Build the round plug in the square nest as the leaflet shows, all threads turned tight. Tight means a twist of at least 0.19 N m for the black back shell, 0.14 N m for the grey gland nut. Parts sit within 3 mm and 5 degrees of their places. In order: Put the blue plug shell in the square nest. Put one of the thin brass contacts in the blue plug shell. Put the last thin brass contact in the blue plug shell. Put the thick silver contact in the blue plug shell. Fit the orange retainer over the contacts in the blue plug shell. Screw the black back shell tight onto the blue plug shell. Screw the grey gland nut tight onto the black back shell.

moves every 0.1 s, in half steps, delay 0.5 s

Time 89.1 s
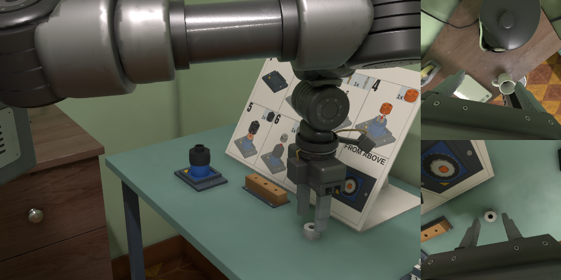C523 R541618436500600500535500406048e545521382 L336558534500600500591500458110e292465495

hold
R500500500500500500460
R500500500500500500460
R500500500500500500460
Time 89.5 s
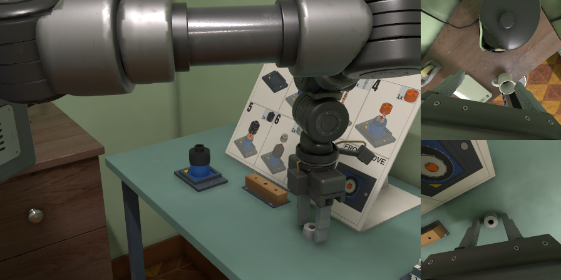C523 R541623436500600500535500406048e545525383 L336558534500600500591500458110e292464495

R500500500500500500460
R498498499500500500469
hold
R500500500
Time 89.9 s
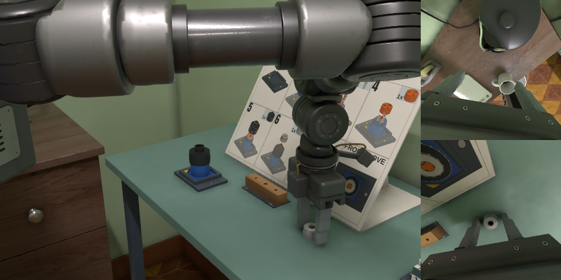C523 R541624436500600500535500406045e545525383 L336558534500600500591500458110e292465495

hold
hold
hold
R500498500
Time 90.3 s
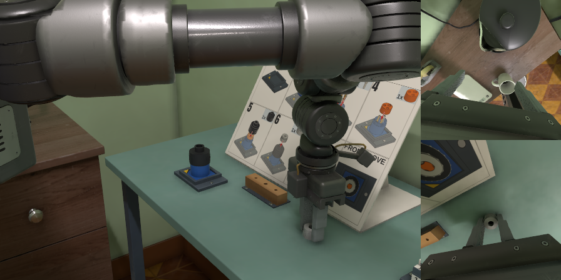C523 R541624436500600500535500406028e545525383 L336558534500600500591500458110e292464495

R500494500
R500490500
R497486501500498500500
R496476505500496500500
R491462509500490500500
R481452522500476500500
R468446536500462500500
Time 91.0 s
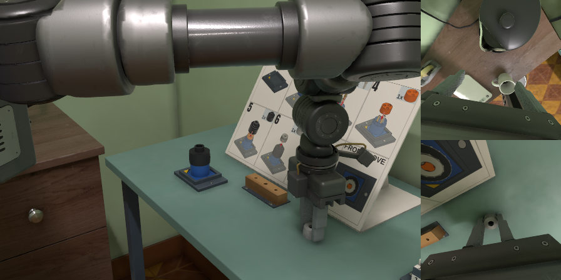C523 R541624436500600500535500406028e545525383 L336558534500600500591500458110e292464495

R452446555498444499500
R440450567498430499500
R427462578500416500500
R421472587499410502500e476468602
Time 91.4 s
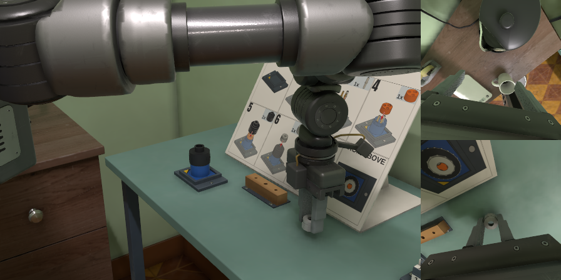C523 R540619437500600500538500407028e545523383 L336558534500600500591500458110e292464495

R420478588499406502500e469472607
R420480588500406500500e460470607
R419482588502406501500
R418482589502406501500
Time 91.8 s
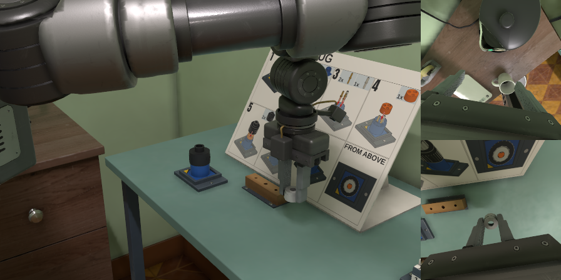C523 R532609447500600500568500426028e544518392 L336558534500600500591500458110e292464495

R420484588500406500500
R421488587500408500500
R430494577500418500500
R440500567502430501500
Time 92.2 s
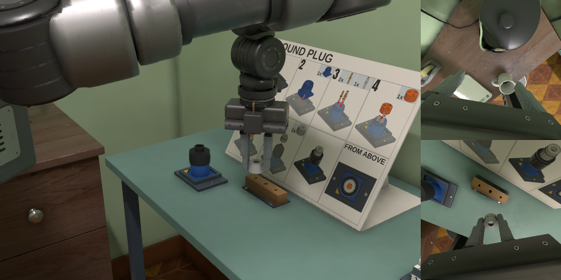C523 R516604464500600499598500481028e539512413 L336558534500600500591500458110e292465495

R455506547502448501500
R472510531502464501500e468498534
R486512515500480500500
R495510506
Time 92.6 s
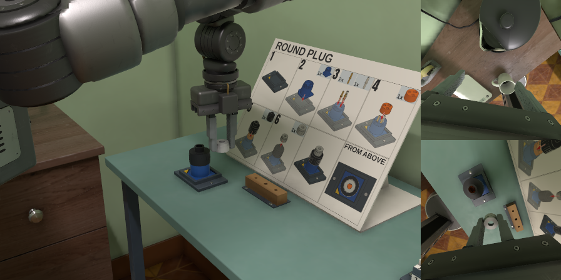C523 R501601482500600500590500544028e528508433 L336558534500600500591500458110e292465495

R500508500
hold
R501502498
hold
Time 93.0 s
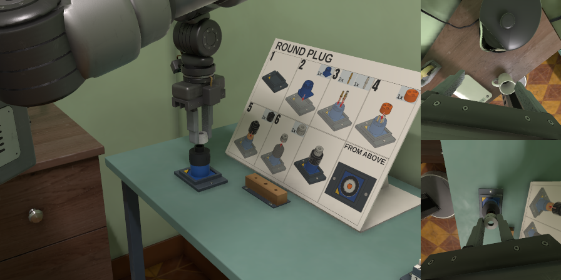C523 R491602493500600500565500576028e518507445 L336558534500600500591500458110e292465495

hold
hold
R500500500
hold
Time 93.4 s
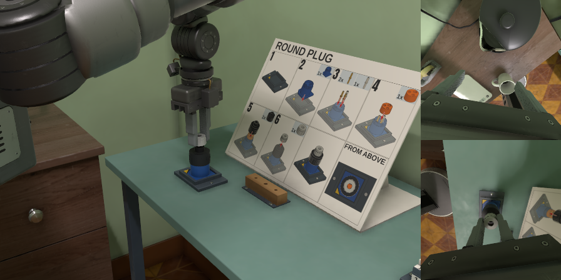C523 R490603494500600500563500577028e518508445 L336558534500600500591500458110e292465495

hold
hold
R500502500
R500506500
R500510500
R500510500
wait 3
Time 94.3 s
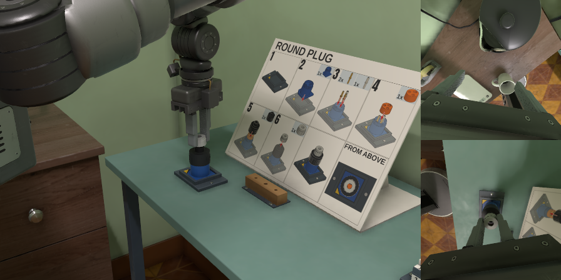C523 R490603494500600500564500577028e518508445 L336558534500600500591500458110e292465495

R500504500
R500508500500504500500
R500508500500524500500
R500502500500548500500
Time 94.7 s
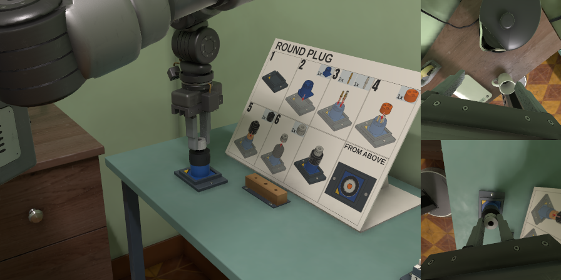C523 R490605494500600500564500577028e518509446 L336558534500600500591500458110e292465495

R500502500500580500500
R500502500500604500500
R500502500500616500500e505514498
R500502500500620500500e504500497
R500502500500618500500
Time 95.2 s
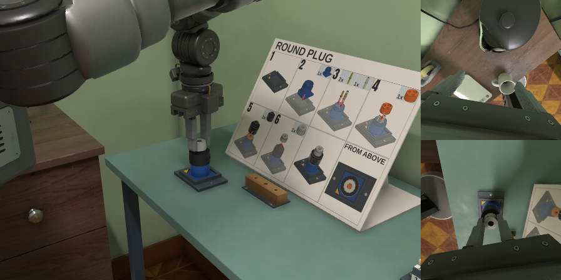C523 R490606494500600500571500570028e518510446 L336558534500600500591500458110e292465495

R500502500500614500500e500500500
R500502500500590500500e497492501
R500502500500562500500
R500502500500544500500
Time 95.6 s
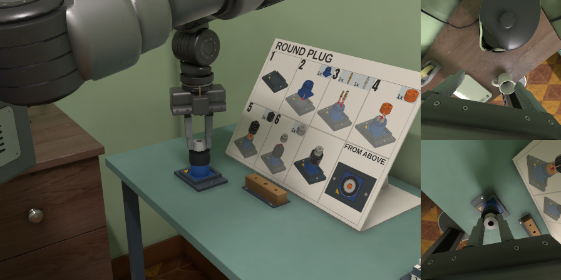C523 R490606494500600500600500508028e519514445 L336558534500600500591500458110e292465495

R500502500500538500500
R500502500500538500500
R500502500500544500500
R500502500500570500500e500498500
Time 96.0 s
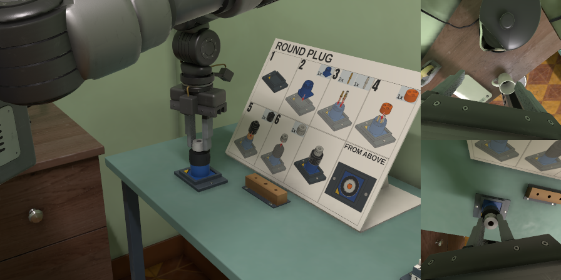C523 R491606494500600500582500443028e519513445 L336558534500600500591500458110e292465495

R500502500500598500500e497492501
R500502500500614500500
R500502500500614500500e496498503
R500502500500588500500
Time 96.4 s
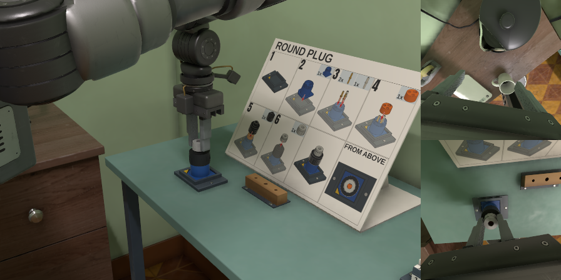C523 R491606494500600500560500420028e519514445 L336558534500600500591500458110e292465495

R500502500500562500500
R500502500500544500500
R500502500500540500500e500500500
R500502500500538500500
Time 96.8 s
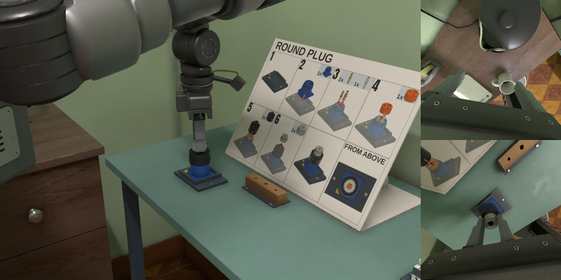C523 R491606494500600500502500400028e519514445 L336558534500600500591500458110e292465495

R500502500500544500500
R500502500500570500500e496496503
R500502500500598500500
R499502502500614500500e496496503
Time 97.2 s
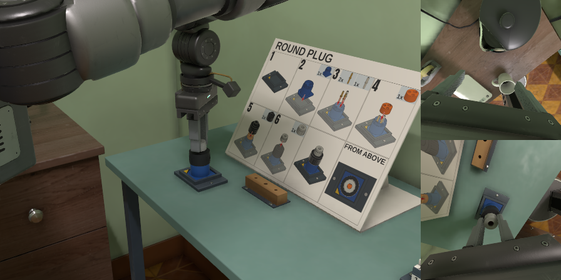C523 R491606494500600500457500410028e519514445 L336558534500600500591500458110e292465495

R500502500500620500500e500500500
R500502500500620500500
R500502500500614500500e506512496
R500502500500598500500
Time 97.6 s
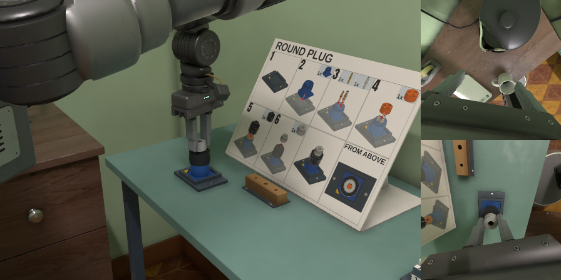C523 R491606493500600500428500431028e519514445 L336558534500600500591500458110e292465495

R500502500500572500500
R500502500500540500500
hold
hold
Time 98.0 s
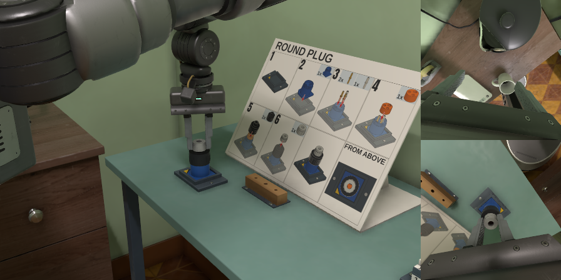C523 R490606493500600500400500504028e519514445 L336558534500600500591500458110e292465495

R500502500500500500500
hold
hold
R500502500500498500512
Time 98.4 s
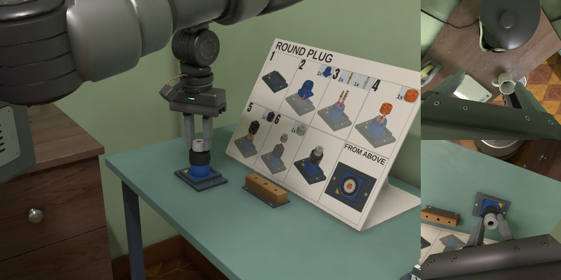C523 R490606493500600500411500546028e520516445 L336558534500600500591500458110e292465495

R500502500500492500500
R500502500500472500500
R500500500500448500500
R500498500500416500500e494486504
R500500500500392500500
R500500500499378502500e491478505
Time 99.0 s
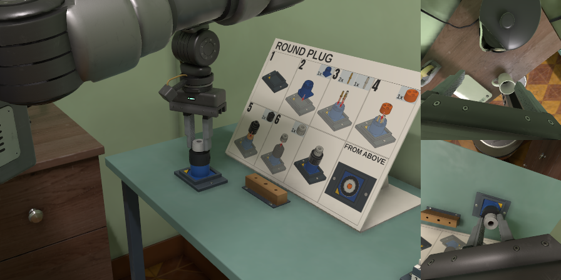C523 R490606493500600500411500546031e520516445 L336558534500600500591500458110e292465495

R500500500499374502500
R500498500500374500500
R500500500500374500500e489472504
R500500500500374500500
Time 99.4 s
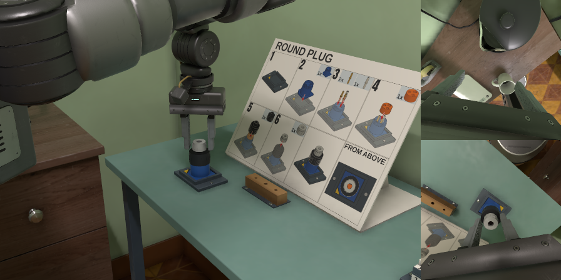C523 R490606494500600500400500505040e520515445 L336558534500600500591500458110e292465495

R500500500500372500500
R500498500500374500500
R501500498500374500500
R500500500502372501500e498492499
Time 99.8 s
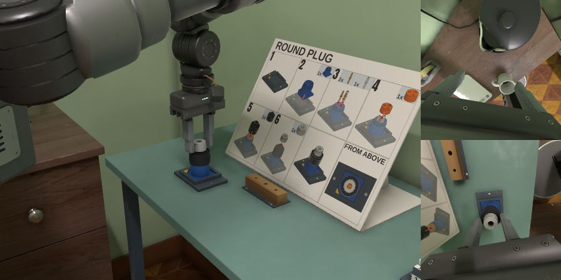C523 R490607494500600500439500421040e518510446 L336558534500600500591500458110e292465495

R500500500500372500500e503504499
R500498500500372500500
R500500500500372500500e500498500
R500500500500372500500e504502497
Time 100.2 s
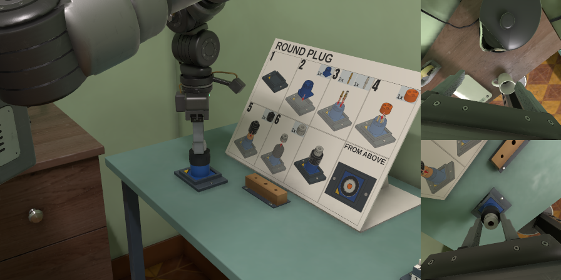C523 R490606494500600500510500401040e516506447 L336558534500600500591500458110e292465495

R500500500500372500500
R500500500500374500500e500502500
R500500500500372500500
R500500500499374502500e504502497
